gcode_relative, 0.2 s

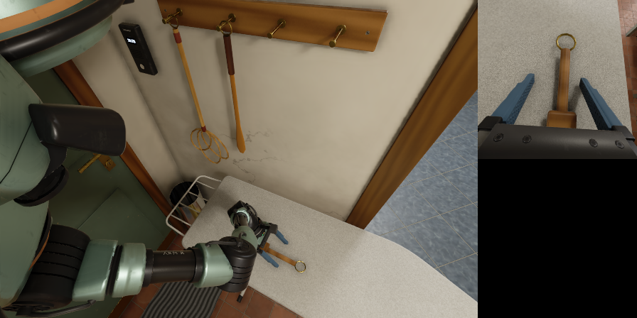R 471 73 900, 44 -45 -78, -71 -70 0, 80. Camera 329 -171 1788, 11 63 -77, 96 -28 -9

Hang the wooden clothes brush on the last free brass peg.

G91 G1 X0.3 Y-0.2 Z-2.0
